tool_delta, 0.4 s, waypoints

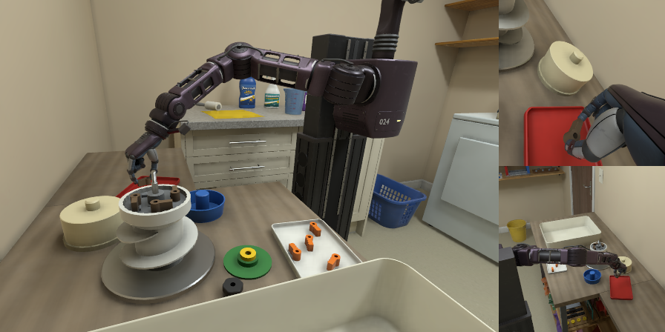R -265 268 624, 0 100 0, -73 0 -69, 17, tips 13 19 104, 13 60 105, 5 38 53, -9 36 47, -18 35 42. Base. Camera 1139, 1 34 94, 100 -4 0

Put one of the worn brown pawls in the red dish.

R504502529500500482486t501509498i501491498m500500501r500500500l501499501 B500500500
